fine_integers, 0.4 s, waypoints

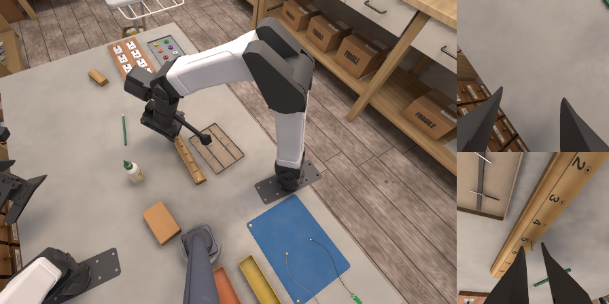R 323 -42 43, 26 25 -93, -70 71 -1, 22. L 320 315 129, 54 -6 -84, -67 -64 -38, 75. Camera -100 -28 628, 45 -21 -87, -42 -91 0
32260,-4223,4295,-10635,25866,1883,2236,32045,31475,12899,-25736,12271,-7974,7500

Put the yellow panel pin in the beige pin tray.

32388,-4110,4069,-10617,25843,1888,1236,32042,31472,12888,-25739,12273,-7971,7500
